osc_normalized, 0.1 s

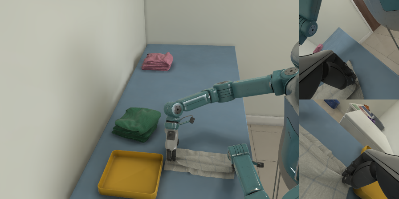R 601 -129 33, -1 -5 -100, 24 97 -5, 0, tips 14 39 124, 21 50 126, 4 49 125. L 337 -72 33, -2 -14 -99, 16 98 -14, 0, tips 12 -39 124, 21 -44 123, 8 -49 124. Base. Camera 659 904 966, 3 -86 -52, -100 -1 -4

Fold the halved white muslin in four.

[0.005, 0.015, 0.016, 0.077, -0.015, 0.001, 1.00, 0.000, 0.000, 0.000, 0.000, 0.000, 0.000, 0.000, 0.000, 0.000, 0.005, 0.014, 0.019, 0.084, -0.021, -0.002, 0.99, 0.000, 0.000, 0.000, 0.000, 0.000, 0.000, 0.000, 0.000, 0.000, 0.000, 0.000, 0.000]
